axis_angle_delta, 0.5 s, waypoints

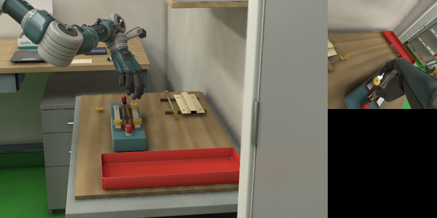R 497 -140 113, -1 0 -100, 45 -89 -1, 29, tips 15 26 124, 23 70 125, 6 70 125, -10 40 66, -21 39 59. Base. Camera 415 -1785 623, 10 94 -32, 99 -11 0

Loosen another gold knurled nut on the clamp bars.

position: 0.3 -0.8 -1.7; rotation: -0.07 0.01 -1.00 8.3; gripper: 3.4; thumb: 0.0 -0.3 0.1; index: 0.0 0.1 0.0; middle: 0.0 0.1 0.1; ring: 0.0 0.1 0.0; little: 0.0 0.0 0.0
base: 0.0 0.0 0.0
